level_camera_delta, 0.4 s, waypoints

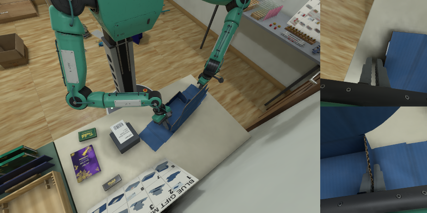R 115 794 337, 42 83 -37, -67 0 -74, 3. L 361 792 645, -1 100 0, -67 -1 -74, 8. Base. Camera 1613, 8 86 51, 100 -9 0

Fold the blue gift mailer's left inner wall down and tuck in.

R500512501499501498497 L488478486498499501501 B500500500
